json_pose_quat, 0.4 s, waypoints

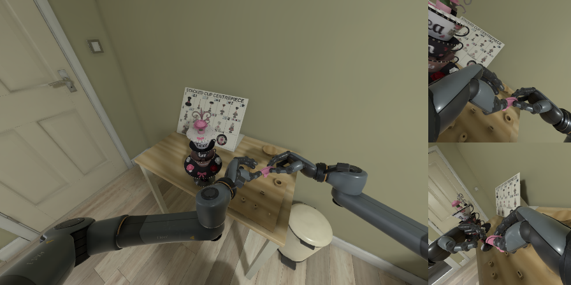R 461 -260 899, -2 94 -34, 99 6 12, 0, tips 17 38 123, 24 55 124, 6 52 124, -13 42 56. L 450 -190 913, 17 -92 -35, -99 -16 -6, 20, tips 17 -29 123, 25 -65 125, 6 -66 125, -13 -40 67. Base. Head -6 39. Camera 135 -10 1298, 78 -9 -62, -11 -99 0
{"right": {"position": [0.461, -0.260, 0.899], "rotation": [0.385, -0.535, -0.619, -0.427], "gripper": 0.000, "thumb": [0.017, 0.038, 0.123], "index": [0.024, 0.055, 0.124], "middle": [0.006, 0.052, 0.124], "ring": [-0.013, 0.042, 0.056]}, "left": {"position": [0.450, -0.190, 0.913], "rotation": [0.351, 0.612, -0.547, 0.451], "gripper": 0.020, "thumb": [0.017, -0.029, 0.123], "index": [0.025, -0.065, 0.125], "middle": [0.006, -0.066, 0.125], "ring": [-0.013, -0.040, 0.067]}, "base": [0.000, 0.000, 0.000], "head": [-0.112, 0.673]}

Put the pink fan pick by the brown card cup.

{"right": {"thumb": [0.018, 0.047, 0.120], "index": [0.024, 0.051, 0.123], "middle": [0.006, 0.047, 0.122]}, "left": {"position": [0.457, -0.223, 0.901], "rotation": [0.371, 0.601, -0.554, 0.441], "gripper": 0.021, "thumb": [0.017, -0.028, 0.123], "middle": [0.006, -0.065, 0.125]}}
